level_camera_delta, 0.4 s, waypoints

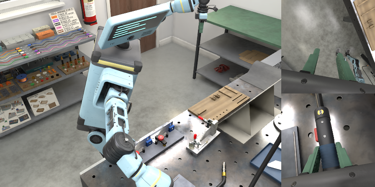R 221 1099 652, 46 78 42, 66 2 -75, 35. L 385 744 1715, 0 100 0, -7 0 -100, 40. Base. Camera 1125, -1 59 80, 100 2 0

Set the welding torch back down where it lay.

R499500500500500500521 L500500500 B500500500
